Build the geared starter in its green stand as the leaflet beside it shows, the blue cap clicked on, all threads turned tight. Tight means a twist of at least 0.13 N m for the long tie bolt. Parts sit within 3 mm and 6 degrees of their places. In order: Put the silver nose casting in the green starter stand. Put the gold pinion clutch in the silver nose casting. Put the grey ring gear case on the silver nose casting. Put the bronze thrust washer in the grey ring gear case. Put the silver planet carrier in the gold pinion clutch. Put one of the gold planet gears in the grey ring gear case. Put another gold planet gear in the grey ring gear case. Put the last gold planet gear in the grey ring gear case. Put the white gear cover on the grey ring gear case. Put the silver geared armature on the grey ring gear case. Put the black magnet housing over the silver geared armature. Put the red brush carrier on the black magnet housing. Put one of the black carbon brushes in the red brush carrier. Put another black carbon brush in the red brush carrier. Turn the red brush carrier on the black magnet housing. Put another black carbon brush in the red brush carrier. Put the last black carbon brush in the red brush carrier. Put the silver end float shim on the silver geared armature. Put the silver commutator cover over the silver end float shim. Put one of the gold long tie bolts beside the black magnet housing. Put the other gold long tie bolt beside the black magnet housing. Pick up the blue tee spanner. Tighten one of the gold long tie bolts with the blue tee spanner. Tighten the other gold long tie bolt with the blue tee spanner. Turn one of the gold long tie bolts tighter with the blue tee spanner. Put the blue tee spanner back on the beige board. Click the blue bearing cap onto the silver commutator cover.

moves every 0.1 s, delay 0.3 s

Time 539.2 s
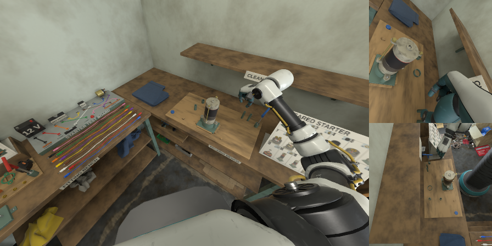C550 R581613382519598509457500590017t515524624i515570626m506543574r490540566l479539560e606592283 E485550

B542509500
B536508500
R500498498 B527506500
B518503500
B508501500
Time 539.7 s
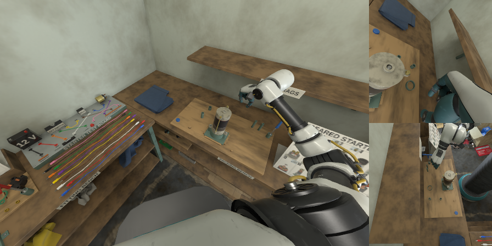C550 R582614381519598508457501590017t515524624i515570626m506543574r490540566l479539560e607591282 E485550

hold
hold
hold
hold
hold
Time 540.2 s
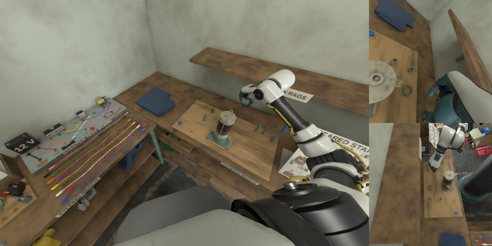C550 R582613381519598509457500590017t515524624i515570626m506543574r490540566l479539560e607590282 E485550

hold
hold
hold
E498500
E483498
